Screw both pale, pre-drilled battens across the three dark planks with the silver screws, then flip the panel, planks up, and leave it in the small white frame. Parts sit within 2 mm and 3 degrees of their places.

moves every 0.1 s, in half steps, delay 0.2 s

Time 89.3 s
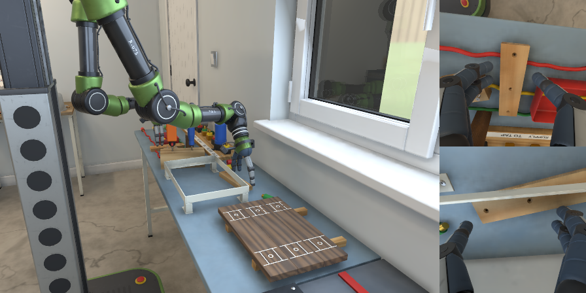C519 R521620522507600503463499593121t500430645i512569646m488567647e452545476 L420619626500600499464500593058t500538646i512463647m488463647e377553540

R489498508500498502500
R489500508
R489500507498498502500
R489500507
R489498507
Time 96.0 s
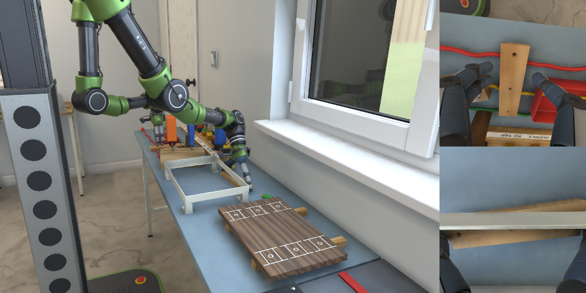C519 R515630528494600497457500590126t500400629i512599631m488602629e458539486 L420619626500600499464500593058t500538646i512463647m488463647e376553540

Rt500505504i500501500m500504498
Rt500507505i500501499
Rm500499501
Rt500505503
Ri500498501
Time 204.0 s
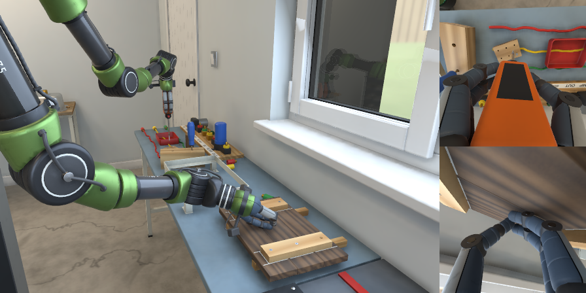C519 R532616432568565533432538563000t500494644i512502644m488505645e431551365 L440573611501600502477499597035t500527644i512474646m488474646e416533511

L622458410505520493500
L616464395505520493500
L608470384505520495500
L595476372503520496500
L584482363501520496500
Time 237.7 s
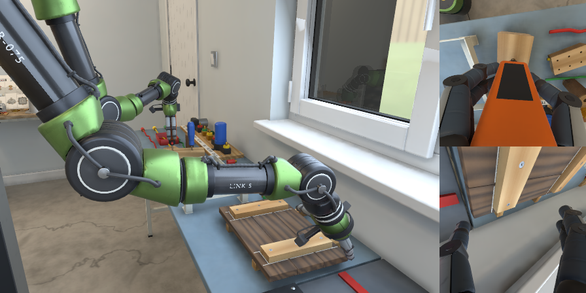C519 R561606408520566573440449562126t500424646i512575647m488574647e457543357 L447596570501600500485501599035t500527644i512474646m488474646e407550478

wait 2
Lt500481494i500515496m500515496
L498494498t500499500i500501500m500501500
L498492498t500501500i500499500m500499500
L498488498t500502500i500497500m500498500
L498470498t500503500i500497500m500497500
L498446498t500508500i500492500m500492500
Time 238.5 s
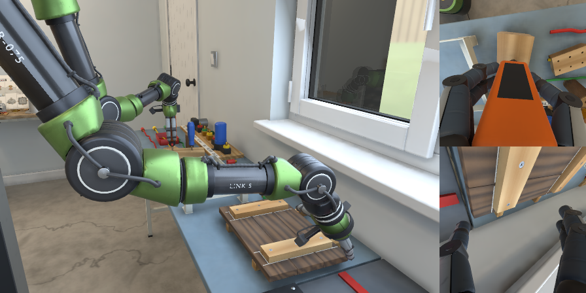C519 R561606408520566573440449562126t500424646i512575647m488574647e457543357 L447596570501600500485501599040t500529645i512472647m488472646e407550478

L498422498t500517500i500484500m500483500
L498406498t500523500i500477500m500477500
L498396498t500527501i500473500m500473500
L498394498t500527501i500473500m500473500
L498394498i500480500m500480500
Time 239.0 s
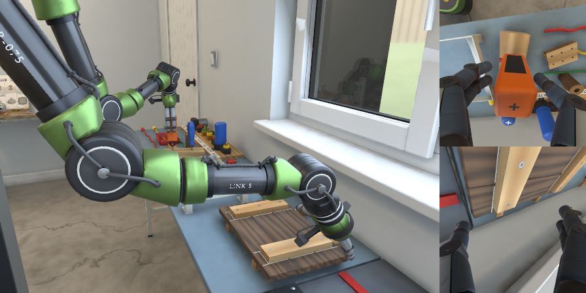C519 R561606408520566573440449562126t500424646i512575647m488574647e457543357 L447583570501600500485500599070t500545645i512458647m488457647e409550479

L499398496t500513499i500486499m500486499
L503414494
L510434487498500498500
L528466474497500493500
L549494454493500489500
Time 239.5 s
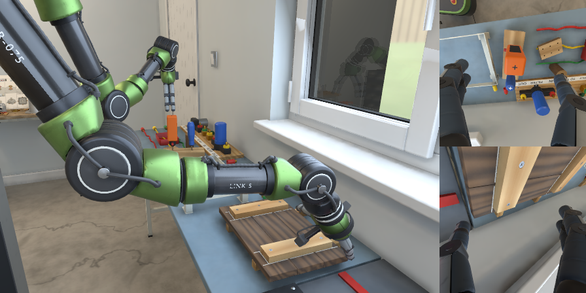C519 R561606408520566573440449562126t500424646i512575647m488574647e457543357 L447559570501600500485500599126t500575645i512427646m488427646e413546487

L571520429490500484500
L587534411489500480500
L594544396487500478500
L595548390485500476500
L591550386483500475500
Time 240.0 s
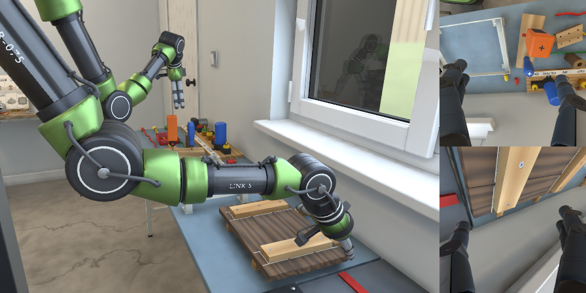C519 R561606408520566573440449562126t500424646i512575647m488574647e457543357 L462561556512599494485508599126t500575645i512426646m488426646e414548481

L587552383483500477500
L587552383483502477500
L589552383483502477500
L591552386483502477500
L595554388485502478500
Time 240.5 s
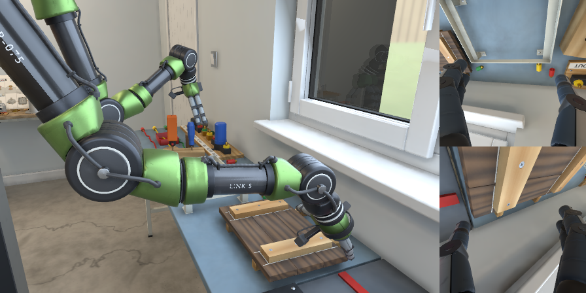C519 R561606408520566573440449562126t500424646i512575647m488574647e457543357 L481572533527595483487521597126t500575645i512426646m488426646e411551471

L598552393487502478500
L602552395487502476500
L604548396487502476500
L604548396485502476500
L604546394485502476500
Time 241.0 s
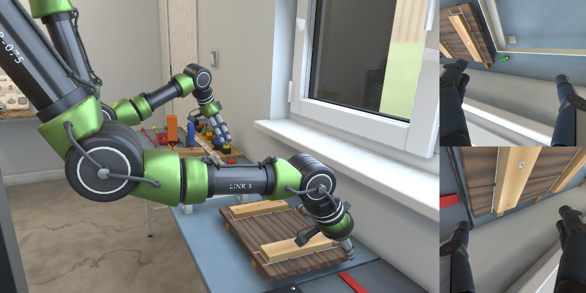C519 R561606408520566573440449562126t500424646i512575647m488574647e457543357 L504584507542586472493533594126t500575645i512426646m488426646e410552464

L600546391485500476500
L595546390485500478500
L584544391485500480500
L568542405486500482500
L549538424490498486500
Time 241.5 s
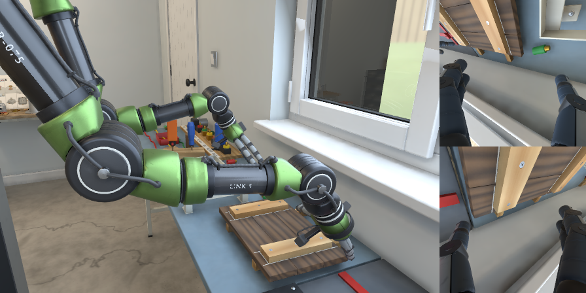C519 R561606408520566573440449562126t500424646i512575647m488574647e457543357 L530596480557573462502545589126t500575645i512426646m488426646e415552461

L529538454493498491500
L513538478
L503526494
hold
hold
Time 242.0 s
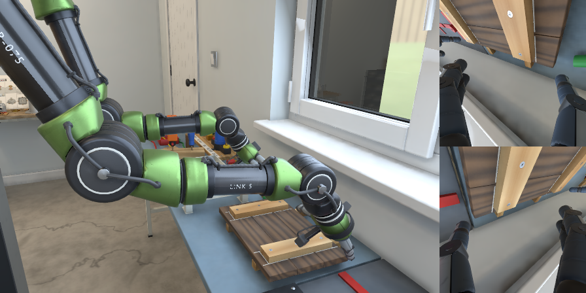C519 R561606408520565573440449562126t500424646i512575647m488574647e456543357 L539604467563566458505551586126t500575645i512426646m488426646e418551460

hold
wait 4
L500500502
hold
hold
hold
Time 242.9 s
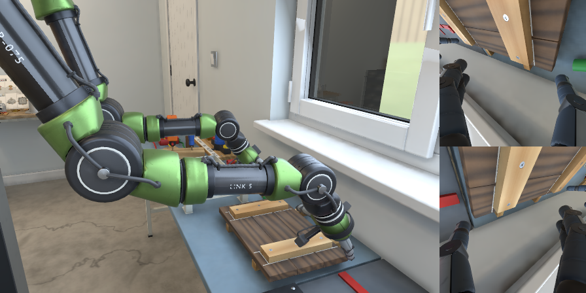C519 R561606408520565573440449562126t500424646i512575647m488574647e456543357 L539606467563565458505550586126t500575645i512426646m488426646e418551460

R494516501 L496516497
R492532503 L497532495500502500500
R491540507 L497540492
R493534509 L499532490
R492520513 L502520486
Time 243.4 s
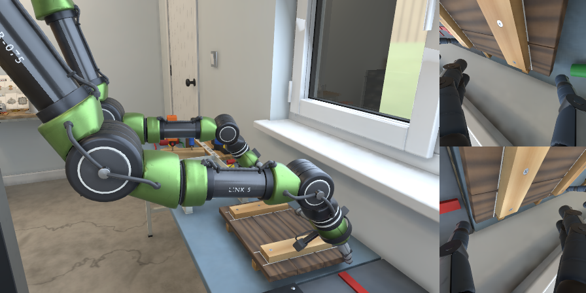C519 R560611409520565573440449562126t500424646i512575647m488574647e457543358 L539611467563565458505551586126t500575645i512426646m488426646e419551460

R492508517 L505508482
R491500519 L505500480
R491498519 L505498479
R491498521t500501500 L505498479
R489498523t500504501 L507500477
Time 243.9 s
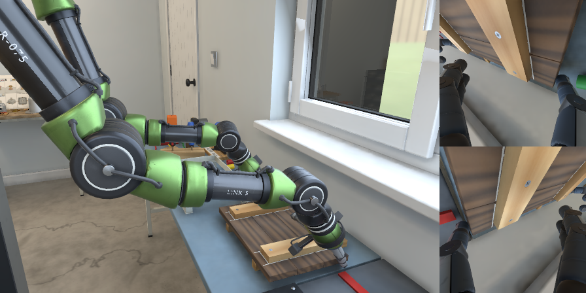C519 R559614412520566573440450562126t500422644i512575647m488574647e457543359 L540613463563566458505550586126t500578644i512426646m488426646e420550459

R488498525502500500500t500507503 L507500477t500494503
R490500525t500511505 L508500475t500490505
R491500519t500515507 L507500479t500487506
Rt500519509 Lt500482508
R494500513t500522510 Lt500478510
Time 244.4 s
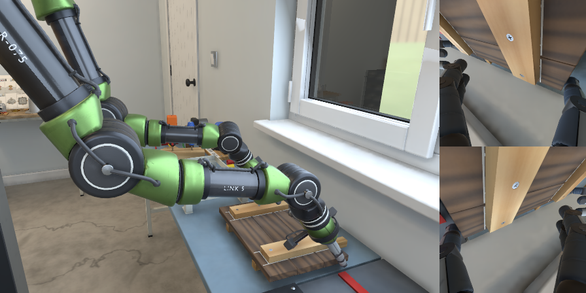C519 R557613415522566572441450564126t500412639i512575647m488574647e456543360 L541613460563567460504549587126t500587639i512426646m488426646e421550458

Rt500525511 Lt500475511
Rt500528511 Lt500473511
R494496513t500530512 L504496488t500471512
R496474514t500532512 L506474489t500468512
R496448516t500534512 L508448487t500466513
R492414515t500536512 L504414484t500465513
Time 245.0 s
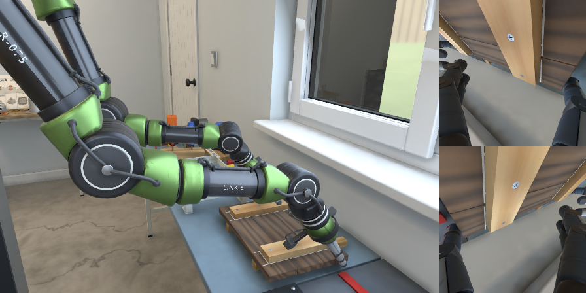C519 R558613415522567571442451565126t500414640i512575647m488574647e455544360 L541613460562568461503548588126t500586640i512426646m488426646e421550458

R482394512t500538512 L495394481t500463512
R467386507t500540513 L477386475t500463512
R449388501t500540512 L462388468t500462511
R430394496 L445392460
R416400492t500538511 L430398454t500462511
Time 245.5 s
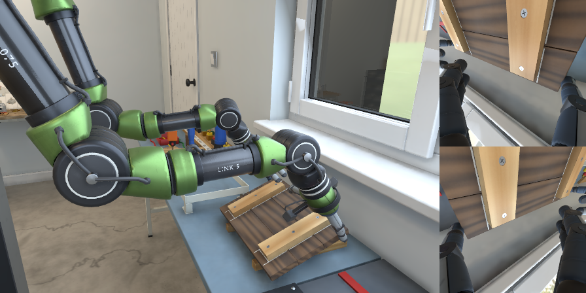C519 R554591413523567570442452566126t500419642i512575647m488574647e448547358 L537592460563568462502548588126t500582642i512426646m488426646e415552457

R403410486 L417410448
R395422483 L409422447t500462510
R395438483t500538510 L409438447
R403450486 L414450449t500461510
R422448495t500539510 L436448456
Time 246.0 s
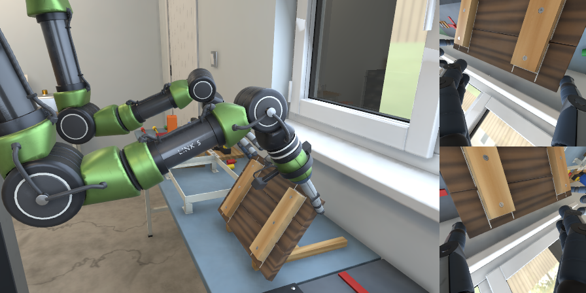C519 R535573405524568570442452566126t500420643i512575647m488574647e432552353 L517573453563568463502547588126t500580643i512426646m488426646e400554456

R443436502 L456436465
R456422512508492501500 L469420475
R458418522 L472416486
R454424538508494501500 L471422504493510495500
R452436556 L470436524493512495500t500462509
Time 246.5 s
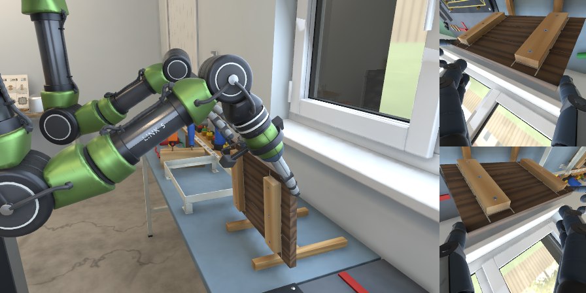C519 R523558402524567570442452566126t500420643i512575647m488574647e427553351 L505559450563568462501548588126t500580643i512426646m488426646e394554456

R450456580508496501500 L473454549493514495500
R451472602508498501500 L476470571492514497500t500462509
R450486626508502501500 L478484596495518495500t500463509
R446492640508504499500 L478492612495520495500
R439498647509506495500 L477498620495522491500
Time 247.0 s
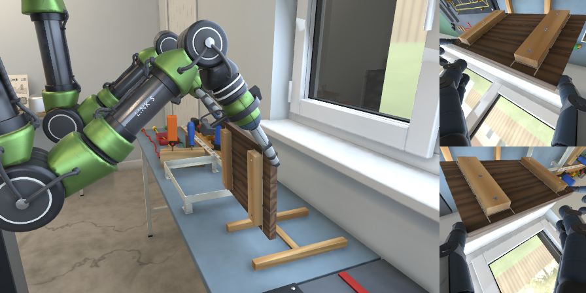C519 R514550416527567569445452569126t500420643i512575647m488574647e428553354 L498550465561567458506549587126t500578644i512426646m488426646e396554456

R434498650511508492500 L473500621496524485500
R430500650512508484500 L471502621499524478500t500464509
R428500649513508478500 L469504621500524474500
R430502650511508477500 L469506621499522476500
R432500652511508479500t500538509 L469504619499522478500
